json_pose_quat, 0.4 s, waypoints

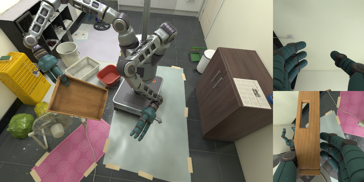R 625 -429 915, 21 62 -76, -19 -74 -65, 4, tips 0 -16 231, 37 15 235, 0 16 234, -37 17 235. L 745 206 747, 98 -21 1, -1 1 100, 84, tips 0 57 232, 37 -54 235, 0 -55 235, -37 -55 235. Camera 1103 293 1772, -57 -17 -81, -33 94 3
{"right": {"position": [0.625, -0.429, 0.915], "rotation": [0.340, -0.929, 0.128, -0.064], "gripper": 0.004, "thumb": [0.000, -0.016, 0.231], "index": [0.037, 0.015, 0.235], "middle": [0.000, 0.016, 0.234], "ring": [-0.037, 0.017, 0.235]}, "left": {"position": [0.745, 0.206, 0.747], "rotation": [0.553, 0.546, 0.445, 0.445], "gripper": 0.084, "thumb": [0.000, 0.057, 0.232], "index": [0.037, -0.054, 0.235], "middle": [0.000, -0.055, 0.235], "ring": [-0.037, -0.055, 0.235]}}

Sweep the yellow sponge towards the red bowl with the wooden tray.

{"right": {"position": [0.567, -0.514, 0.936], "rotation": [0.289, -0.953, 0.084, -0.033], "gripper": 0.000, "thumb": [0.000, 0.000, 0.225], "index": [0.037, 0.001, 0.229], "middle": [0.000, 0.002, 0.229], "ring": [-0.037, 0.001, 0.229]}, "left": {"position": [0.745, 0.206, 0.746], "rotation": [0.552, 0.546, 0.445, 0.445], "gripper": 0.085, "thumb": [0.000, 0.058, 0.232], "index": [0.037, -0.055, 0.235]}}
